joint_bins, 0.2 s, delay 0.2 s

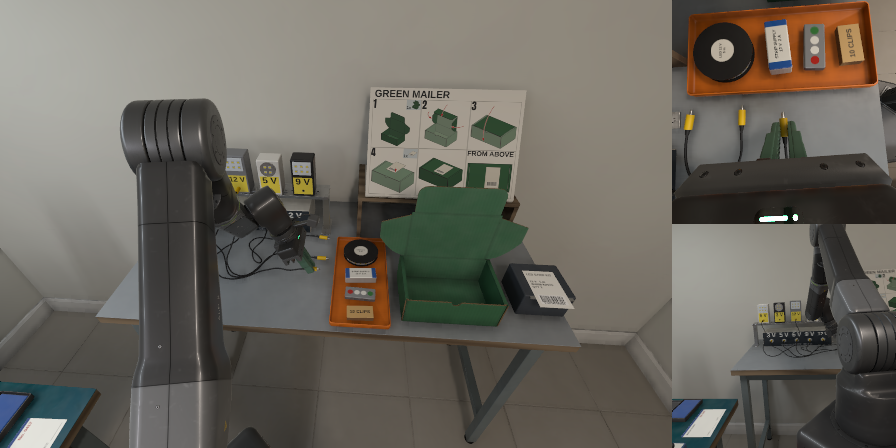R joints 41 53 83 -32 52 120, 369 -469 45, -32 -27 -91, -66 75 0, 10. Torso joints 443. Base. Head -47 39. Camera -110 -65 696, 53 -57 -63, -73 -68 0

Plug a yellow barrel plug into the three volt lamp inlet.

116 117 128 129 126 98 1 128 128 128 128 128 128
